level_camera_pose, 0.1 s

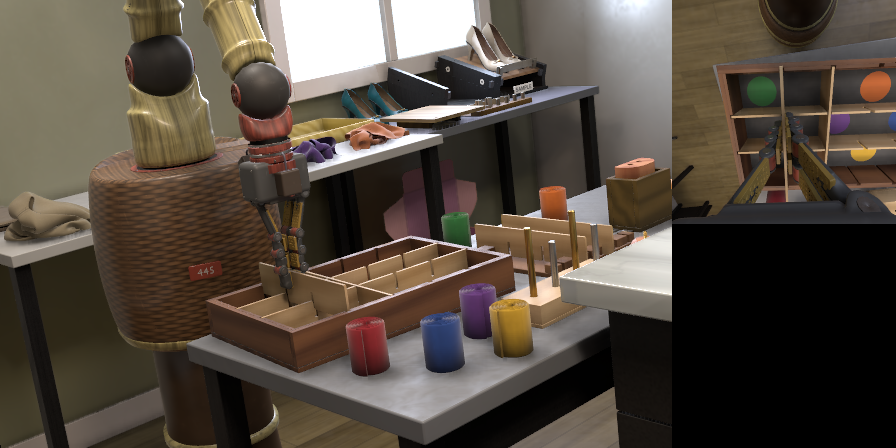R -127 412 1482, 0 100 -1, 82 0 57, 3. Camera 498, -3 23 97, 99 14 0
R468603620500600499582500557003

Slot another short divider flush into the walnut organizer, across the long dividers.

R468603621500600500582500557000
